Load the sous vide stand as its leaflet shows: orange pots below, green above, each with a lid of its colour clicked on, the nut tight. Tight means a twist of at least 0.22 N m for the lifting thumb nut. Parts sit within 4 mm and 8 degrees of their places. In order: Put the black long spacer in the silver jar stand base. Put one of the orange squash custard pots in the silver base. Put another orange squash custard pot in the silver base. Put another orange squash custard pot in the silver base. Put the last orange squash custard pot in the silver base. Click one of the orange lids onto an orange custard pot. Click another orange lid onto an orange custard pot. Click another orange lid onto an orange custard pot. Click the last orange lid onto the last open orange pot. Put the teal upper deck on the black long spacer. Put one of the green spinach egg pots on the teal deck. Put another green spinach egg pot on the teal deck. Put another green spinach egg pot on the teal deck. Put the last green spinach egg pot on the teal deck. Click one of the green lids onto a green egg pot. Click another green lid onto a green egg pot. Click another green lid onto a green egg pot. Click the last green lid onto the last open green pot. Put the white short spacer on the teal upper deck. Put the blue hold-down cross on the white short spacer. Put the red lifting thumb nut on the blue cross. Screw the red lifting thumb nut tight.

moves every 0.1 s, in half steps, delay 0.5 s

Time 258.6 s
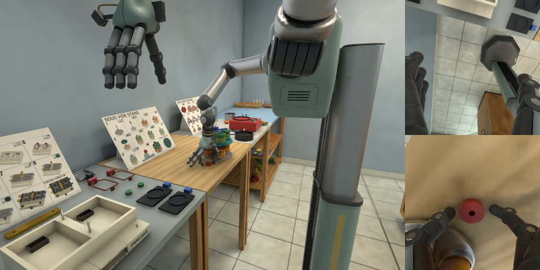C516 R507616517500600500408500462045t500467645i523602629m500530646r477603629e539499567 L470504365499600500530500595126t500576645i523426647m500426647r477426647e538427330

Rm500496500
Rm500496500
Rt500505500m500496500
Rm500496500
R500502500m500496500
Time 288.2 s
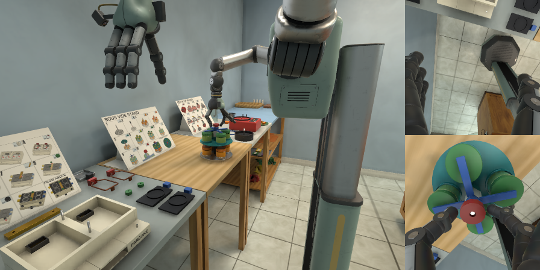C516 R519572550499600500590501543041t500470645i523602630m500528647r477603629e580476583 L470504365499600500530500595126t500576645i523426647m500426647r477426647e539427330

R503500499500400500500
R500498500502420501500
R503498499502452501500
R503498499
hold
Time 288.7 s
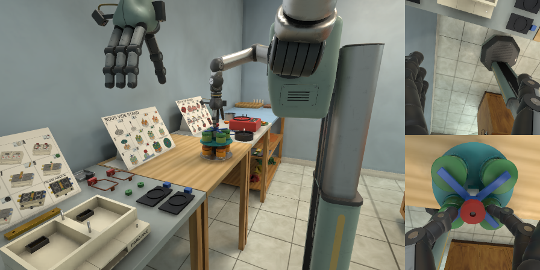C516 R519572550500600500506500600041t500470645i523602630m500528647r477603629e580475583 L470504365499600500530500595126t500576645i523426647m500426647r477426647e538427330

hold
Rt500503500m500496500
Rt500504500m500494500
Rt500504500
Rt500504500m500494500
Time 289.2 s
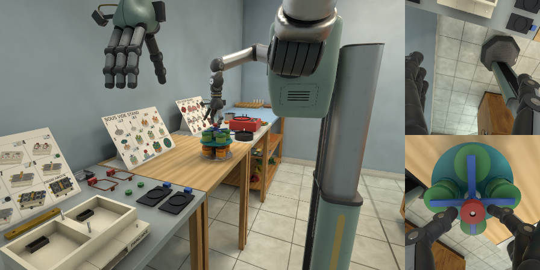C516 R519572550500600500458500591041t500470645i523602630m500528647r477603629e580475583 L470504365499600500530500595126t500576645i523426647m500426647r477426647e538427330

Rt500504500m500499499
Rt500502500m500496499
Rt500504499i500498501m500491497r500498502
Rt500507498i500495505m500485496r500494505
R503500499500518500500t500508498i500494505r500493506
R503500499498550499500t500509498i500494505m500486496r500493505e496496498
R503498499498580499500i500494505r500494505
R503498499498602499500i500493505r500493505
R503500499500614500500i500493505r500493504e499504502
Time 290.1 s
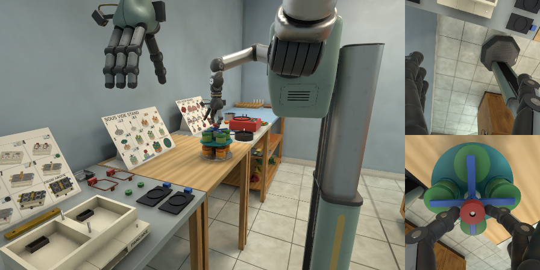C516 R519572550500600500458500591032t500474645i523601631m500523647r477602630e580475583 L470504365499600500530500595126t500576645i523426647m500426647r477426647e538427330

R503500499500616500500
R501500498498618499500i500495503r500495503
R501500498497620501500i500497502r500493504e500502500
R501500498499618502500
R501498498500618500500i500498501
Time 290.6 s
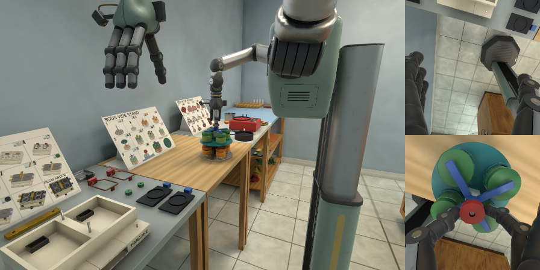C516 R519572551500600500522500598031t500475645i523592638m500523647r477592638e580475583 L470504365499600500530500595126t500576645i523426647m500426647r477426647e539427330

R501500498498618499500
R500500500498616499500i500499500r500498501e497500501
R500498500498616499500i500499501r500498501
R501498498500618500500i500498501
R501500498500618500500e499506502
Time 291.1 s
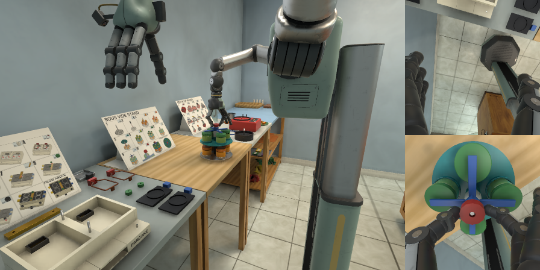C516 R520572551500600500597500523031t500475645i523587641m500523647r477582644e580477583 L470504365499600500530500595126t500576645i523426647m500426647r477426647e538427330

R500500500499618502500i500501499r500499500
R500498500499618502500i500500499e502502501
R500498500498618499500i500499500r500499500
R500500500498616499500i500497501r500499500
R500500500500616500500i500495502e497502501
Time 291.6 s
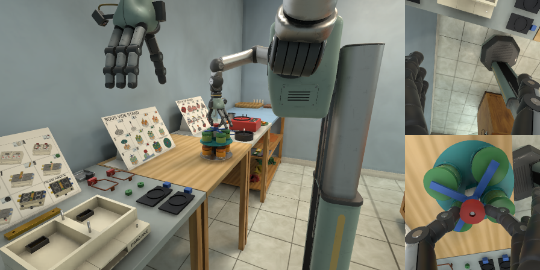C516 R520572550500600500565500424031t500475645i523584643m500523647r477580645e580478584 L470504365499600500530500595126t500576645i523426647m500426647r477426647e538427330

R502498501500618500500
R502498501497616501500e501498498
R502500501497616501500
R502498501500616500500
R502498501500616500500
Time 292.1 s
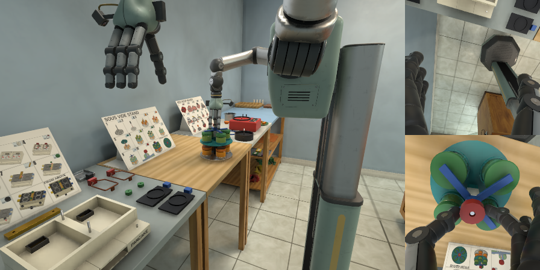C516 R520572550500600500461500408030t500475645i523582643m500523647r477578645e580479584 L470504365499600500530500595126t500576645i523426647m500426647r477426647e538427330

R502500501498618499500e499504502
R503498499498610499500
R503498499500596500500
R503498499499566502500e501496498
R503498499499530502500
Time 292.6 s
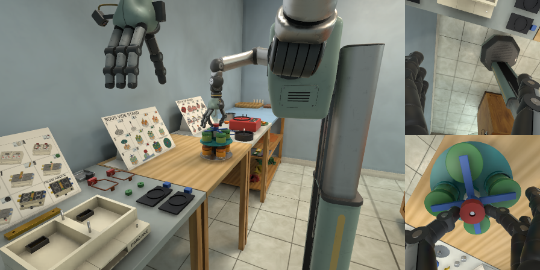C516 R519572550500600500400500493030t500475645i523578645m500523647r477578645e581480584 L470504365499600500530500595126t500576645i523426647m500426647r477426647e539427330

R503498499500506500500
hold
hold
R503498499500496500500t500504499m500493498
R503498499500492500500t500501500m500500501
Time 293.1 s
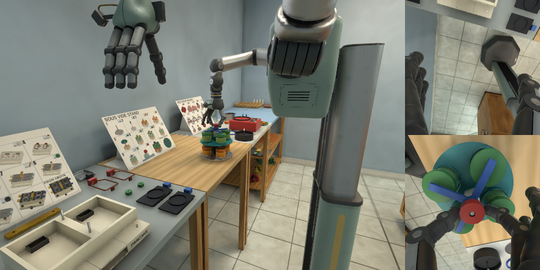C516 R519572551500600500427500569030t500475645i523578645m500523647r477578645e581480584 L470504365500600500530500595126t500576645i523426647m500426647r477426647e539427330

R503498499500484500500t500499500m500501500
R502500501500474500500t500499500
R502500501502452501500t500499500m500500499
R501500498502430501500t500498500m500501500
R501498498500408500500t500495500i500502499m500505500r500502499
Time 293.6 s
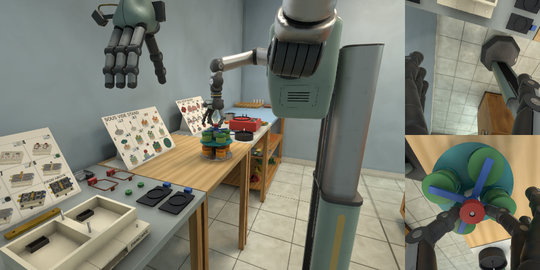C516 R519572550500600500426500568031t500475645i523578645m500523647r477578645e581480584 L470504365499600500530500595126t500576645i523426647m500426647r477426647e539427330

R503498499500392500500t500494500i500512494m500505500r500512494e496494498
R503498499502386501500t500496500i500517491r500517491
R503498499502386501500t500499500i500516490m500501500
R503500499502388501500i500512491r500513491e496494498
R502498501502386501500i500505496r500509493
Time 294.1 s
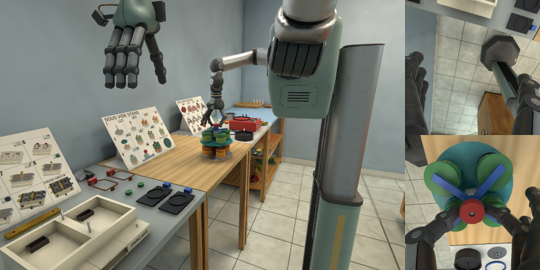C516 R519572550500600500404500529035t500472645i523578645m500525647r477578645e581480584 L470504365499600500530500595126t500576645i523426647m500426647r477426647e539427330

R500498500502384501500r500507494
R501498498500386500500r500504496
R503498499502388501500i500504496r500502498e495494497
R503500499502388501500i500504496r500504497
R503498499502386501500r500504496
